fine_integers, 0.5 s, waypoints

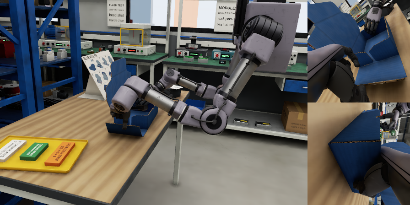R 566 -136 29, 72 1 -69, 4 100 6, 3, tips 13 38 123, 21 56 124, 5 57 125, -12 59 121, -32 64 109. L 549 213 68, 13 -26 -96, -40 87 -29, 26, tips 17 -18 107, 24 -76 110, 5 -43 75, -11 -40 66, -27 -38 59. Base. Camera 215 1202 498, 19 -93 -30, -98 -21 4
56634,-13613,2873,767,23382,481,298,1340,3837,12302,2120,5551,12435,500,5720,12510,-1184,5898,12134,-3158,6374,10873,54878,21283,6789,-6534,29708,-4412,2616,1679,-1837,10726,2355,-7580,10958,500,-4327,7451,-1129,-4005,6644,-2702,-3750,5946,0,0,0

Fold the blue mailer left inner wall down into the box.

56334,-13692,1497,645,23211,463,0,2101,7708,10022,1919,3526,11479,500,4402,11889,-1107,5383,11933,-3195,6403,10877,54699,25196,4862,-6548,29335,-5705,2669,1578,-1739,10826,2368,-7652,10975,500,-4371,7454,-1130,-3994,6668,-2724,-3728,5932,2,9,5
